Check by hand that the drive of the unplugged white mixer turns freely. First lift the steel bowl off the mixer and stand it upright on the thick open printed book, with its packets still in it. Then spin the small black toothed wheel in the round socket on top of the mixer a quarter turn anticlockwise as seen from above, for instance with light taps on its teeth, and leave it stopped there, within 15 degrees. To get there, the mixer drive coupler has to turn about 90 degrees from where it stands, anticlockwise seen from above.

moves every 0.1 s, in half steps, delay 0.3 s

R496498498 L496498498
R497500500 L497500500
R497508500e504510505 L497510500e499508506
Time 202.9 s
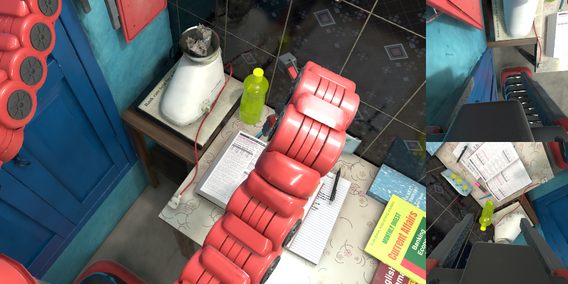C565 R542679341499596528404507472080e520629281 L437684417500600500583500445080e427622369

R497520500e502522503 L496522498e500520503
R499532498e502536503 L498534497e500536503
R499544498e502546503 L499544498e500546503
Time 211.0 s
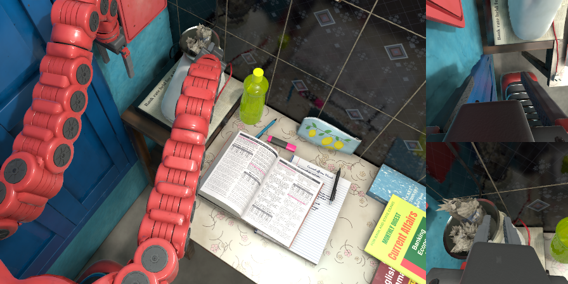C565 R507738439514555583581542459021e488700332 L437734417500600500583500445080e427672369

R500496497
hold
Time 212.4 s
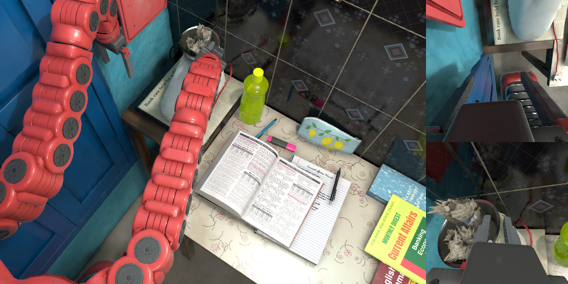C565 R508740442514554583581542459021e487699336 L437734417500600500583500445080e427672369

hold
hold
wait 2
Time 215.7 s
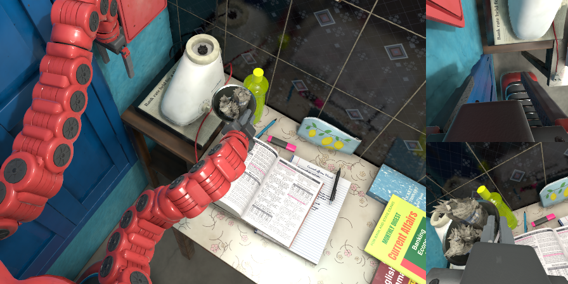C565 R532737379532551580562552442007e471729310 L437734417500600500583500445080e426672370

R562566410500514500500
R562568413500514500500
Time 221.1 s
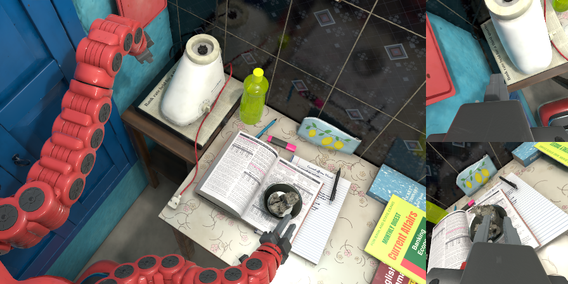C565 R560776317550552569544553428021e479756277 L460737428512591539556527422000e435687356

L566504527532530496500e486572511
L566508527532530496500e491564512
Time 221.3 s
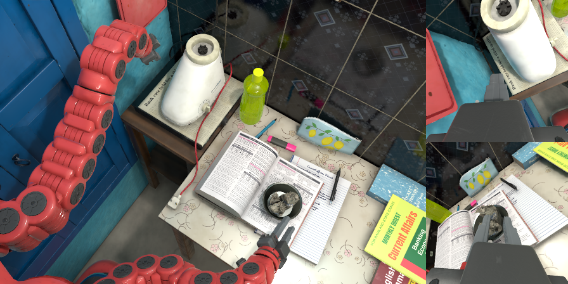C565 R558772315550552569544553428021e479754276 L464737430515588544551532420000e436691355

L568508526532530496500
L573502527534530495500
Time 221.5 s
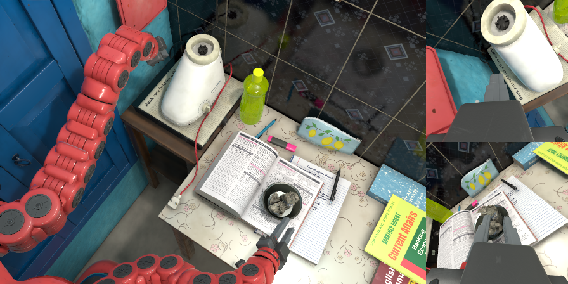C565 R558770313550552569544553428021e479754276 L471737433521582554542542420000e435698355

L572502528532530496500
L573504527531528494500
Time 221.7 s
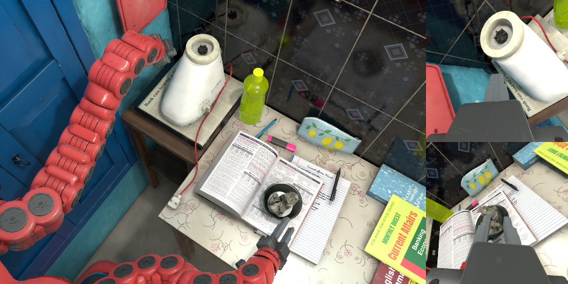C565 R558770314550552569544553428021e480754276 L477738436527576559535549420000e434704356

R497498500 L565504526526524495500
L551504521522520496500
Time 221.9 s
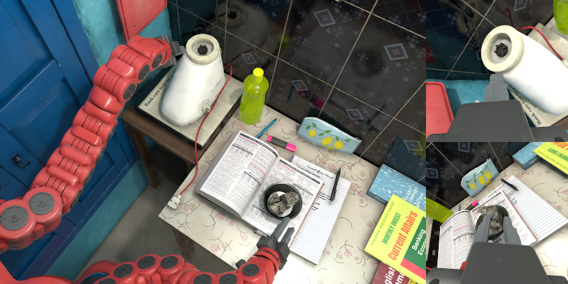C565 R558770313550552569544553428021e480753276 L484739439533570563528557423000e434708356

L530502510516512498500
L511498504509506498500
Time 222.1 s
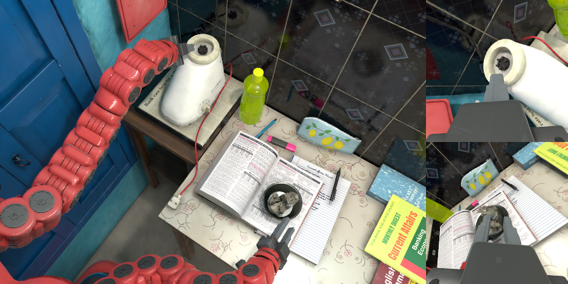C565 R558770313550552569544553428021e480753276 L491739441540564566522563426000e436710357

hold
hold
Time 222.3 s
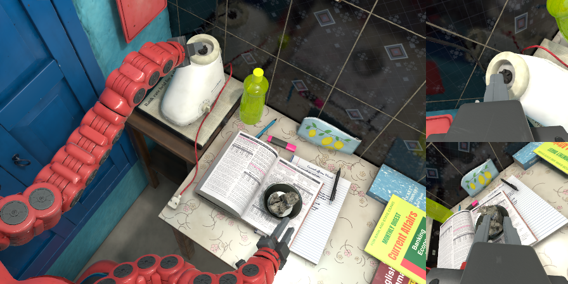C565 R558770313550552569544553428021e480753276 L496740443545559567518568429000e437712358

hold
hold
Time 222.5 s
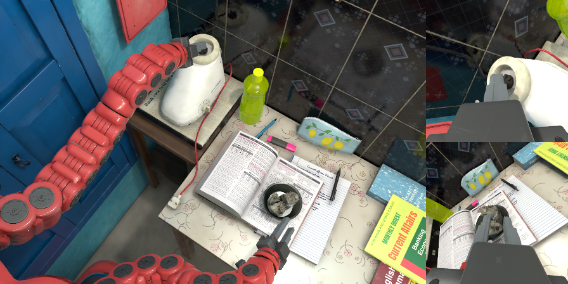C565 R558770313550552569544553428021e479754276 L498740444547556568516570431000e437713358

hold
L496496498
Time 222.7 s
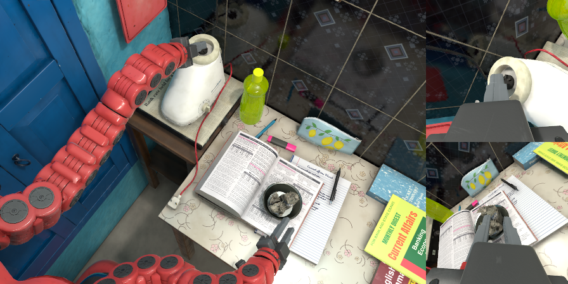C565 R558770313550552569544553428021e479753276 L498740444547556568516570431000e437713358

L493496498
hold
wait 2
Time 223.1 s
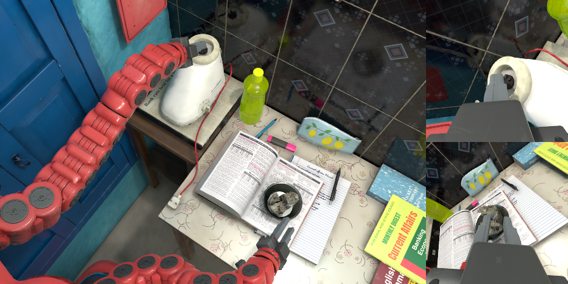C565 R558770313550552569544553428021e480753276 L498740444547556568516570431000e437714358

hold
L502508506
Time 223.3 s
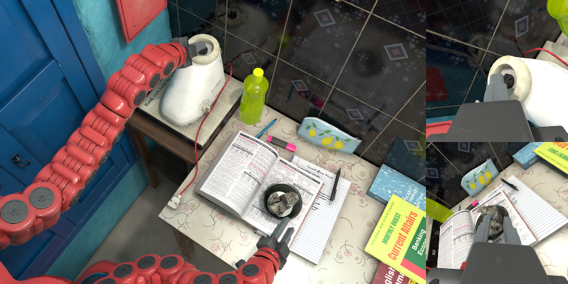C565 R558770313550552569544553428021e479754276 L497740444547556568516570431000e437714358

L503520513
L503528513
L499528508
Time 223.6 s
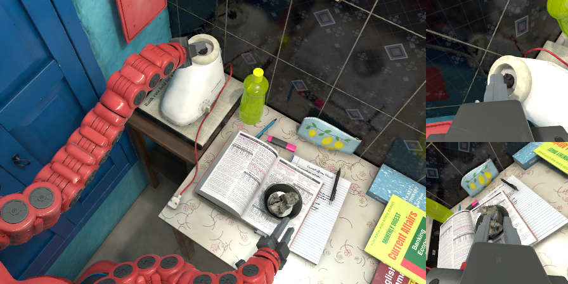C565 R558770313550552569544553428021e479754276 L497740444547556568516570431000e437714358

L497526502
L497524500
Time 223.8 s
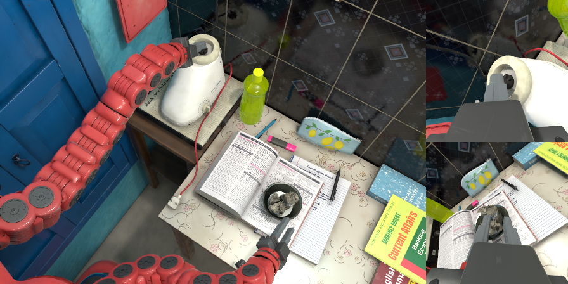C565 R558770313550552569544553428021e479753276 L498742445547556568517570431000e437714358

hold
L499506498
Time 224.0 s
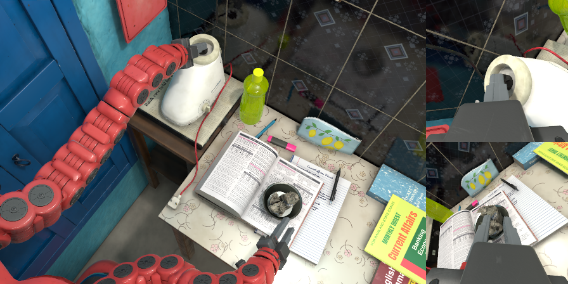C565 R558770314550552569544553428021e479754276 L498744446547556568516570431000e438714359

hold
hold
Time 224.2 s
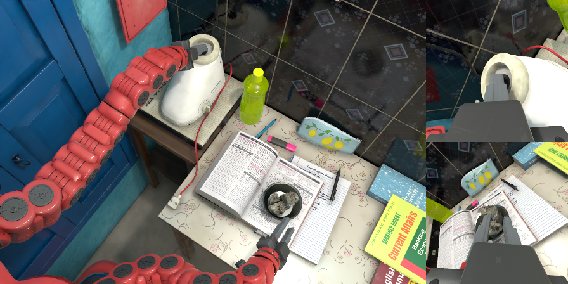C565 R558770313550552569544553428021e479754276 L498747446547556568516570431000e438716359

hold
hold
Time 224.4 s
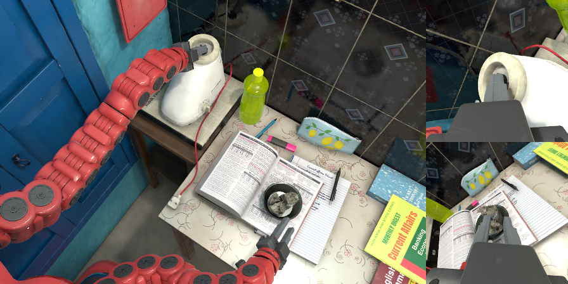C565 R558770313550552569544553428021e479753276 L498748446547556568516570431000e438716359

hold
L496498498
hold
L497500500
hold
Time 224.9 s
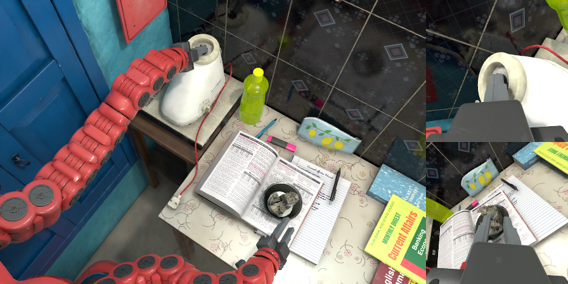C565 R558770313550552569544553428021e480753276 L498748446547556568516570431000e438716359

L502500499
L504500499
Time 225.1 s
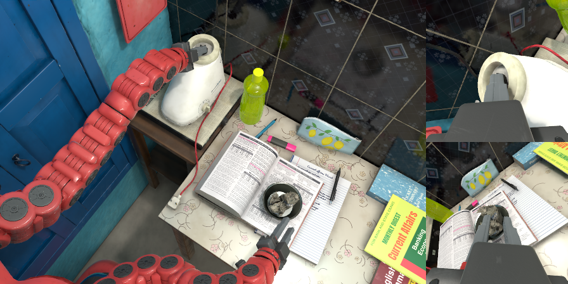C565 R558770313550552569544553428021e479754276 L498748446547556568516570431000e437717359

L508500501
L510500503
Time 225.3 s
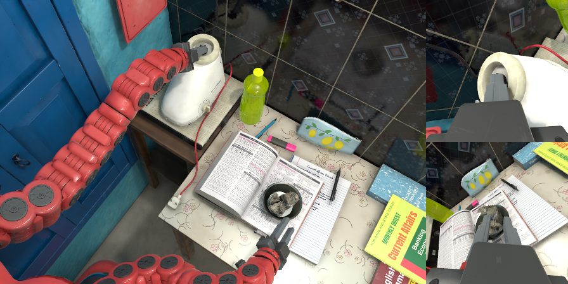C565 R558770313550552569544553428021e479753276 L498748446547556568516570431000e438716359

L509500506
L508500507
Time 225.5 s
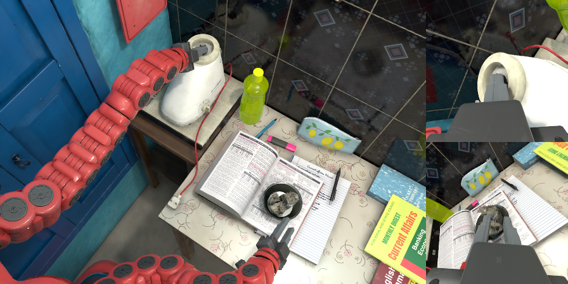C565 R558770313550552569544553428021e480753276 L499748446547556568516570431000e438716359

L507500510
L506500511
